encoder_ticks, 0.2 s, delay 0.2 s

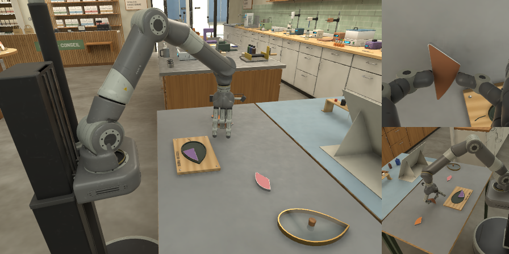R joints -29 31 -7 94 -13 64 120, 588 238 55, 1 0 -100, -44 -90 0, 31, tips 0 -29 158, 30 105 172, 0 25 160, -30 109 170. Torso joints 678. Base. Camera 166 -755 570, 23 87 -44, 96 -27 -3
1715,2402,1972,3119,1898,2775,3410,31,0,-29,158,30,105,172,0,25,160,-30,109,170,678,0,0,2048

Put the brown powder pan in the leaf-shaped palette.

1806,2282,2045,3269,1866,2741,3019,17,0,-23,156,30,109,170,0,16,156,-30,109,170,678,0,0,2048
